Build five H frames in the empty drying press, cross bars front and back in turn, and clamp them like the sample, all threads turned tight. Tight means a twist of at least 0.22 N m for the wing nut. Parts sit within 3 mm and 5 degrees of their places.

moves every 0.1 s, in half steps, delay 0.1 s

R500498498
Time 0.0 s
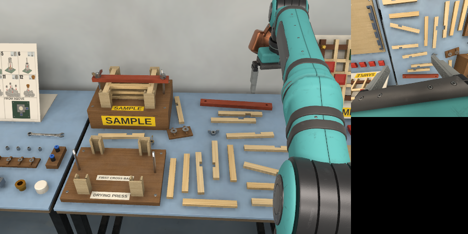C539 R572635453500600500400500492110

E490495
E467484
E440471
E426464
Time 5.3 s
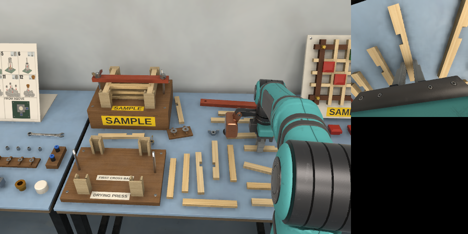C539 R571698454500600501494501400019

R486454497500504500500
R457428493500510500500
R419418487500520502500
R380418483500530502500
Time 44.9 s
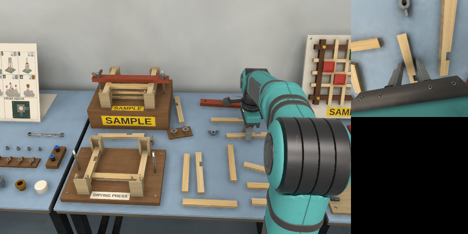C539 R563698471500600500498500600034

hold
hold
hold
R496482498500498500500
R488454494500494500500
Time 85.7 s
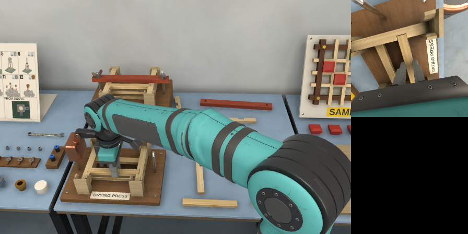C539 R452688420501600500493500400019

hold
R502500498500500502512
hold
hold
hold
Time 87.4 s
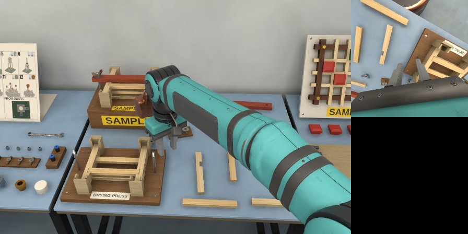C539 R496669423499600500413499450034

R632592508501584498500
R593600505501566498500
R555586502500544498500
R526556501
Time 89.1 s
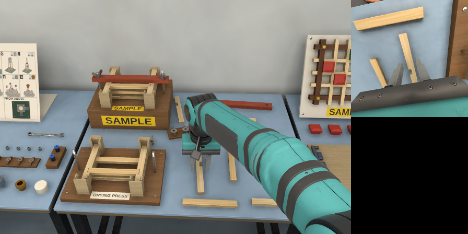C539 R517692425500600500400500500034

R502536498
R502524498
R502512498
R500504498
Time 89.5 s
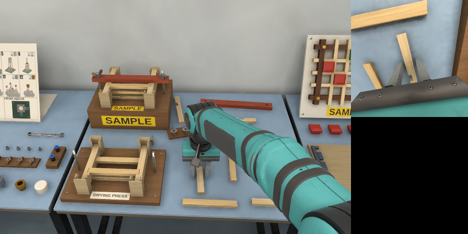C539 R517698425500600500400500500034

hold
hold
hold
R500498498500502498477
hold
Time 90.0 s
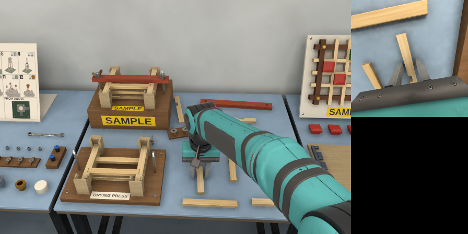C539 R517698425500600500400500500034

hold
R500498498500500500500
R500482498
R498452500
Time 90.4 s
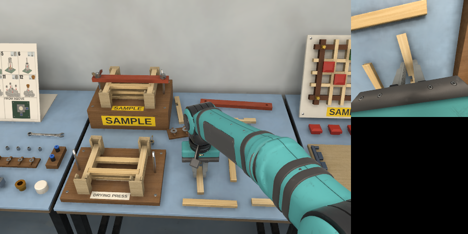C539 R517698425500600500400500501019

R486416500
R464386498
R434376499500502500500
R402382499
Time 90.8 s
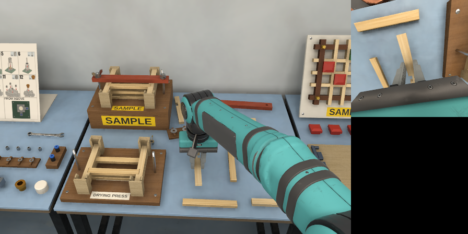C539 R514686425500600500400500501019

R376398499
R356418500500502500500
R344436499500504502500
R336452499
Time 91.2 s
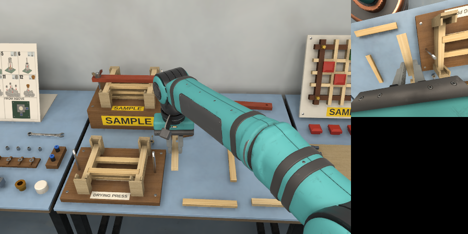C539 R495670425501600501400501502019

R332466498498504502500
R328478499
R328490500
R328502499500504502500
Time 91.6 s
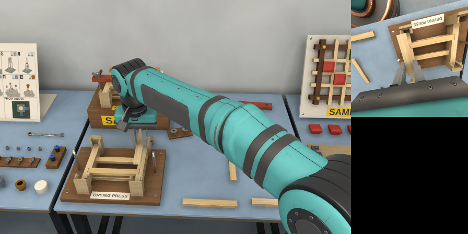C539 R469664425501600500400501504019

R330514499
R336526499
R358540499
R388554500500502502500
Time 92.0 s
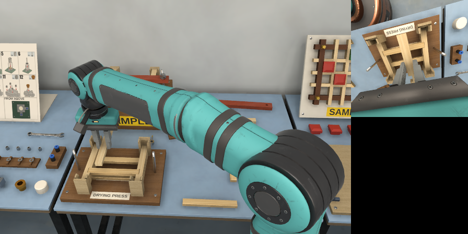C539 R442666426501600500400501506019

R426552500
R460536498
hold
hold
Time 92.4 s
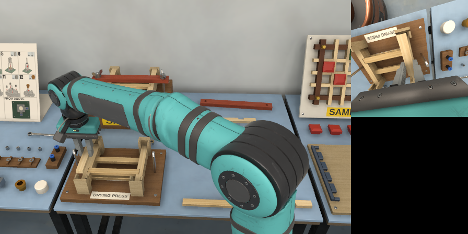C539 R430674426500600500400500506019

hold
hold
R502510498
R502522498
R502532498
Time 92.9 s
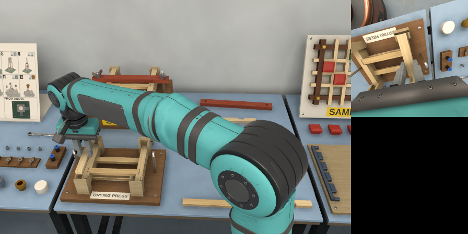C539 R430674426500600500400500506019

R502538498
R502538498
R502538498
R500534498
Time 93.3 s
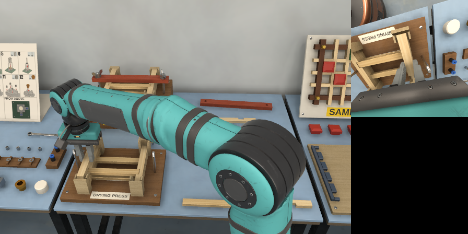C539 R430680425500600500400500506019

R500524498
hold
hold
hold
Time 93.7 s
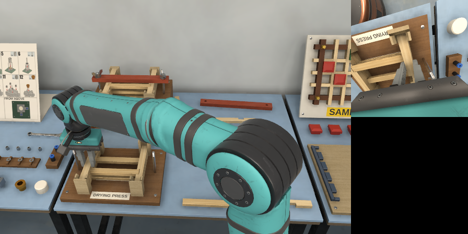C539 R430685425500600500400500506019

hold
R502496498500500500500
hold
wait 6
R502498498500500500512
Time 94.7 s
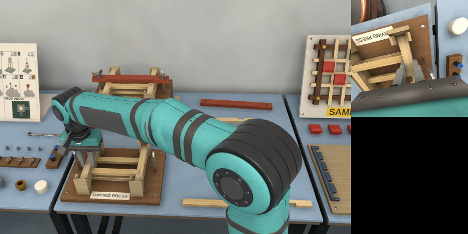C539 R430685425501600501400501506019

hold
hold
hold
R502490500
R504462504500500502500
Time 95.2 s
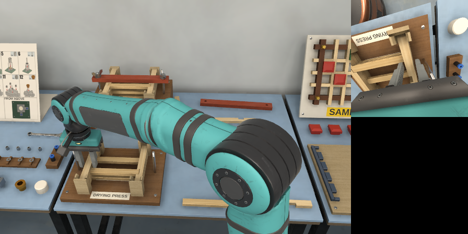C539 R430685425501600500400501506031

R513430513
R538406536500498502500
R566396564502496502500
R591400589504496504500
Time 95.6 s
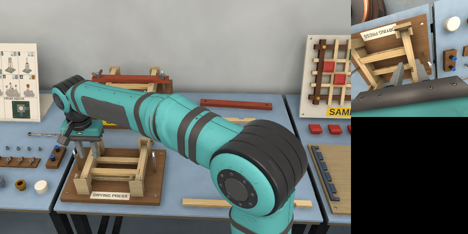C539 R433675428500600501400500506031

R604406605506494504503
R611416613508494504500
R617424617508492502500
R620434620510492504500
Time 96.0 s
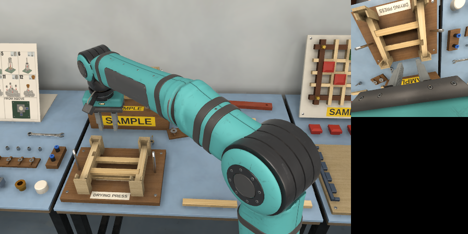C539 R449661445498600503400497503034

R623442622510492504500
R625454625510492504500
R627462627510492504500
R628478628510492502500
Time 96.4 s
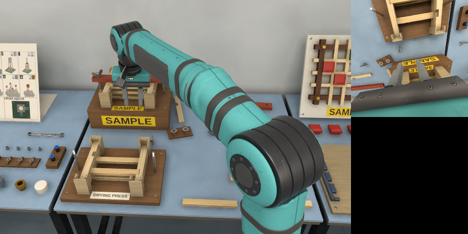C539 R467652464495600508400495498034

R629492630510492502500
R627514627510492502500
R622538622510492504500
R609576609508494504500
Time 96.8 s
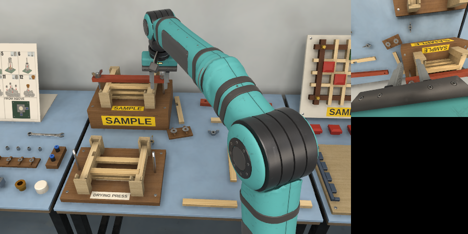C539 R487652485492599512400493493034

R591606593508494503500
R567636566
R542648540506496501500
R520642518
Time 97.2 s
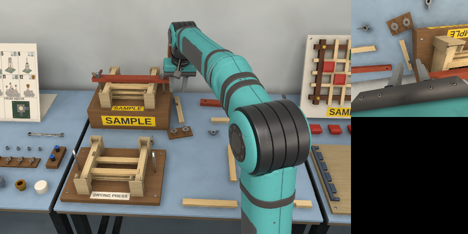C539 R501668499490598515401492490034

R509618507
R504576500
hold
hold
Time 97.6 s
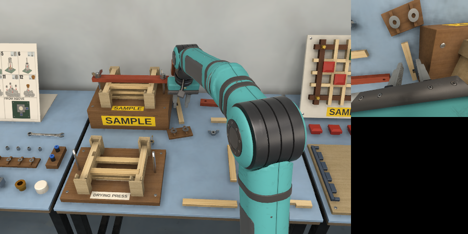C539 R503686501490598516401491489034

hold
hold
R498518498
R498538498
R498550498
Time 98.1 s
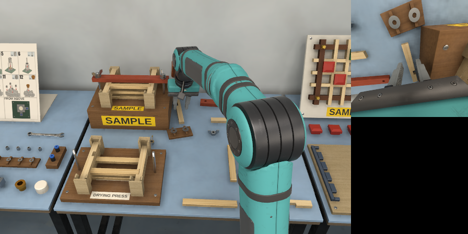C539 R503687501490598516401492489034

R500548500
R500534498
R500522498
R500512498
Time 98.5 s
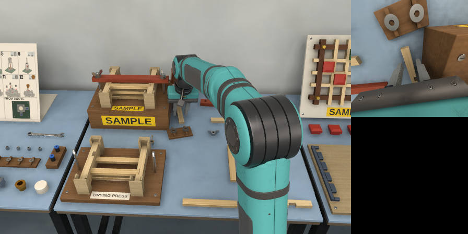C539 R502695501490598516401492489034

hold
hold
R502498498
hold
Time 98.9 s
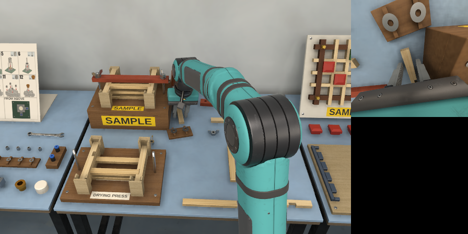C539 R502697501490598516401492489034

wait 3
R502496498
hold
hold
R500496498500500500477
hold
hold
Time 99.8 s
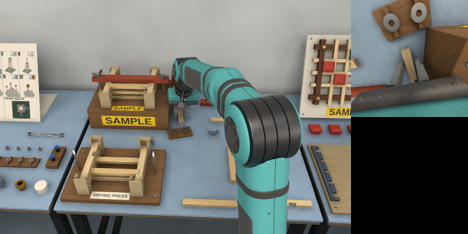C539 R503697501490598516401492489021

hold
R502480498
R502448498
R502404498
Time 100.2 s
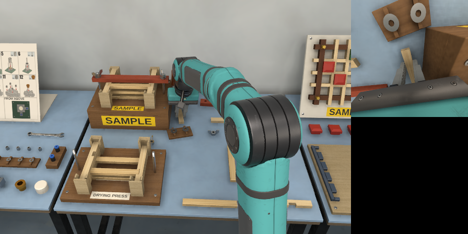C539 R502696501490598516401492489019

R502368498
R500342498
R500328498
R495324487
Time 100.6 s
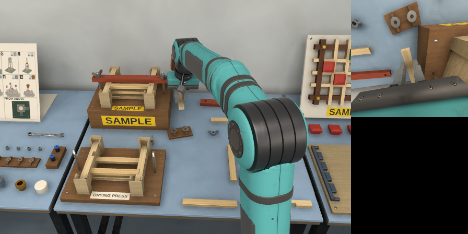C539 R503676501490598516401492489019

R488330464500502502500
R476358429500504502500
R462396389500506500500
R450438358500508500500
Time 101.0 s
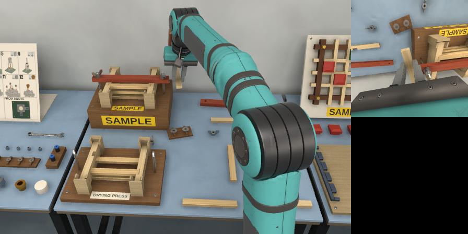C539 R500651495490598516401491490019

R441476340500510500500
R440506334500510500500
R439526333500510500500
R441540337498510500500
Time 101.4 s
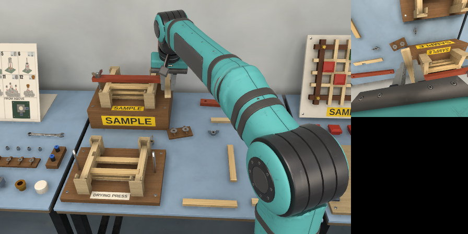C539 R491647470491598517400492496019

R443548338498510502500
R442556340498510502500
R444562341500508502500
R446568346500508500500
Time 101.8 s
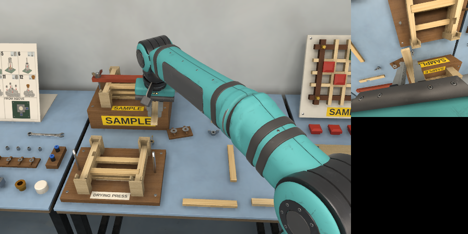C539 R481655445492598518400491501019

R448572351500508500500
R453574367
R462574391498504502500
R472560423498504502500
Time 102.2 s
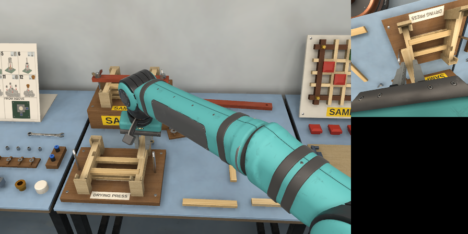C539 R473667422493598519400492505019

R486536457
hold
R499504492
hold
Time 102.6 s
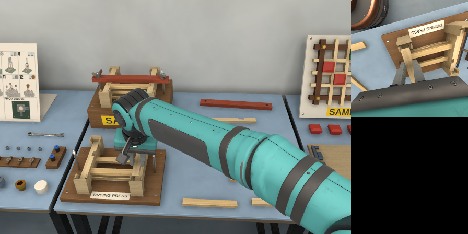C539 R471673415492598518401491507019

R500498498
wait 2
R502510498499500490500
R502522498499498482500
R502534500
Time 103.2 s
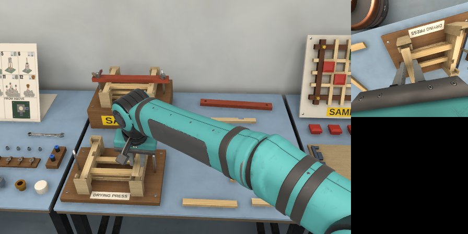C539 R470673415493598518401492507019

R500538500
R502538498500500496500
R502536498
R502534498
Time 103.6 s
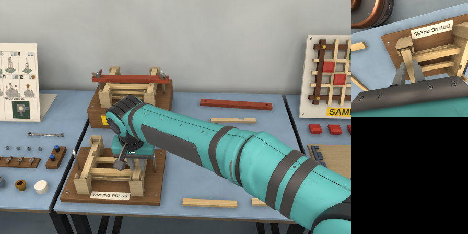C539 R470679415500599517400499506019

R502524498
R502514498
hold
hold
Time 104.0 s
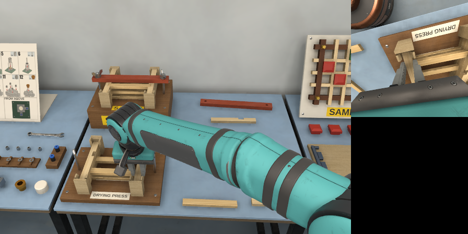C539 R470684415500599517400499506019

hold
R502500498500500500512
hold
hold
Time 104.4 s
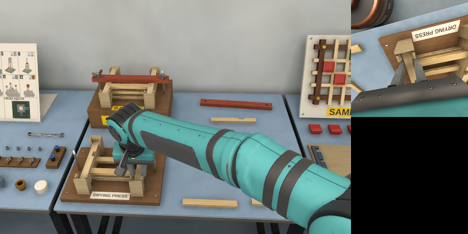C539 R470684415500599517400499506031

hold
R504480498500498500500
R508450496500492500500
R535432488498472500500
R577434472494444498500
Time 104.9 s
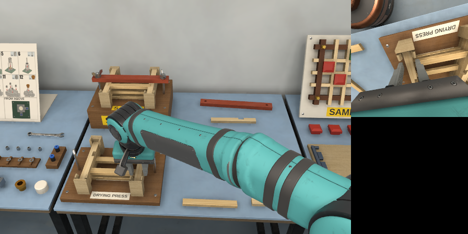C539 R471682415500599517400499505031

R614456461490416498500
R629480454490400495500
R631500453489392496503
R627516454490388492500
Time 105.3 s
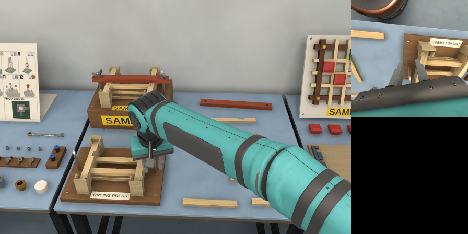C539 R485674410496599512405500468031

R627524455491384491500
R629534455493384490500
R636544455494384489500
R627552458495396489500
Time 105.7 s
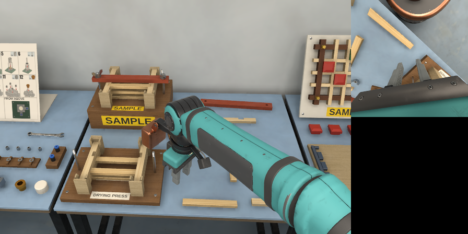C539 R505677403495600504442500419034

R609560463497416490500
R577550473498444492500
R544532485499468494500
hold
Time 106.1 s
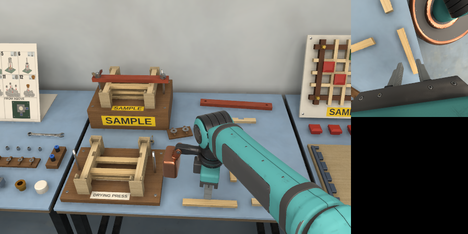C539 R523686397498600500488500401034

hold
hold
hold
hold
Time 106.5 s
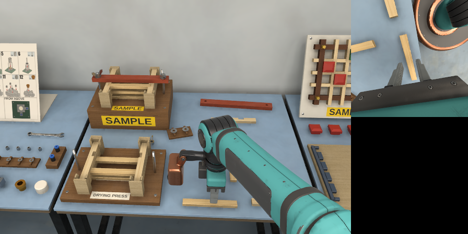C539 R525688397500600500494500400034

hold
hold
R498500500
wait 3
R500502498
R502518498
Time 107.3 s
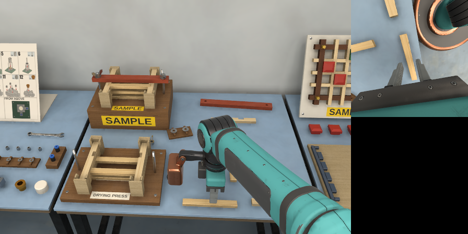C539 R525688397500600500494500400034

R502538500
R502548500
R500548500
R500536500
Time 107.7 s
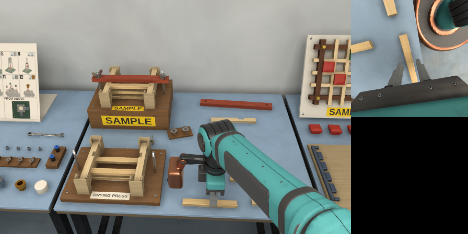C539 R525693397500600500494500400034

R500524498
R500514498
hold
hold
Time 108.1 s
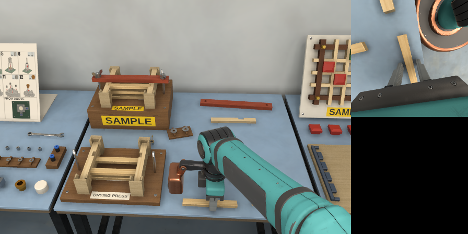C539 R525698397500600500494500400034

hold
hold
R500498500500500500477
hold
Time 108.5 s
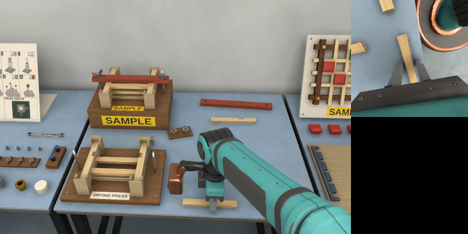C539 R525698397500600500494500400033

hold
hold
R498480498
R496448500
R477414509
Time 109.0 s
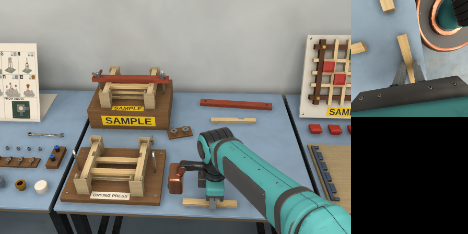C539 R525698397500600500494500400019

R449390525
R415384543
R387392559
R366408568
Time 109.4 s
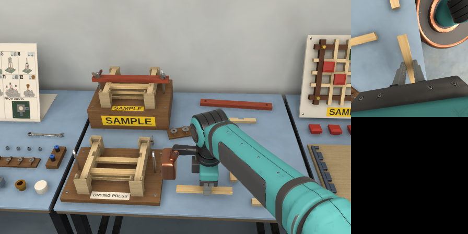C539 R519683400500600500494500400019

R354424573
R346438576
R340452578
R339466580
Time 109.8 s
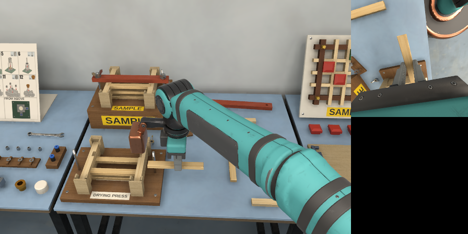C539 R498670412501600500494500400019

R337480582
R341500580
R346524578
R368548566
